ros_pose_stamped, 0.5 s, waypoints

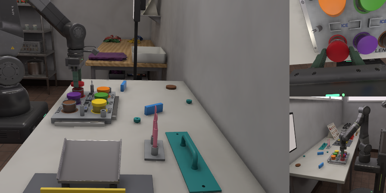R 315 110 949, 0 0 -100, 1 -100 0, 58. Base. Camera 558 -970 1268, 6 94 -33, 100 -5 4
pose: {position: {x: 0.3145, y: 0.1097, z: 0.9494}, orientation: {x: 1.000, y: 0.003, z: -0.001, w: 0.002}}
gripper: {position: 0.0583}
base: {forward: 0.0000, left: 0.0000, turn_left: 0.000}

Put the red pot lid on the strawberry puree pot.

pose: {position: {x: 0.3147, y: 0.1103, z: 0.9405}, orientation: {x: 1.000, y: 0.005, z: 0.000, w: 0.000}}
gripper: {position: 0.0549}
base: {forward: 0.0000, left: 0.0001, turn_left: 0.000}
